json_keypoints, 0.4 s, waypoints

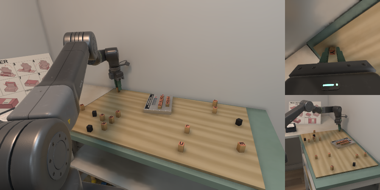R 848 136 43, 13 -2 -99, -67 -74 -7, 25. Camera -87 -232 423, 89 20 -41, 20 -98 -4
{"arm": {"points": [833.3, 138.1, 161.8, 863.4, 152.4, 44.4, 833.5, 119.2, 41.2]}}

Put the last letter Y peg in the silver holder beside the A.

{"arm": {"points": [833.4, 137.8, 161.7, 855.8, 143.6, 43.4, 841.3, 127.5, 41.9]}}
